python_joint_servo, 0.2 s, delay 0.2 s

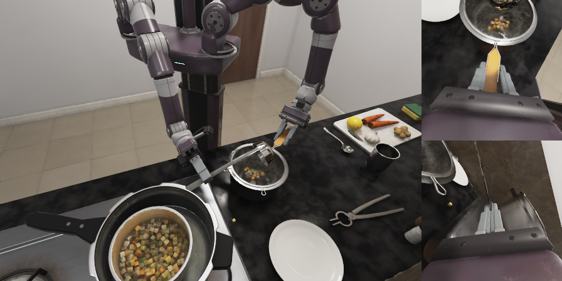R joints -51 80 31 43 -2 -62 111, 467 336 153, 59 80 -5, 30 -16 94, 3. L joints 96 52 31 90 62 47 7, 171 499 111, 67 -19 -72, -29 -96 -2, 28. Torso joints 896. Camera 800 505 672, -65 -30 -70, -43 90 0
right.servo_j([-0.896, 1.403, 0.543, 0.751, -0.042, -1.080, 1.936])
right.gripper.move(0.003)
left.servo_j([1.680, 0.915, 0.546, 1.568, 1.087, 0.817, 0.116])
left.gripper.move(0.028)
torso.move(0.896)

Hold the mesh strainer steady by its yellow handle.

right.servo_j([-0.894, 1.287, 0.590, 0.828, -0.044, -1.089, 1.942])
right.gripper.move(0.000)
left.servo_j([1.679, 0.915, 0.546, 1.568, 1.088, 0.816, 0.117])
left.gripper.move(0.018)
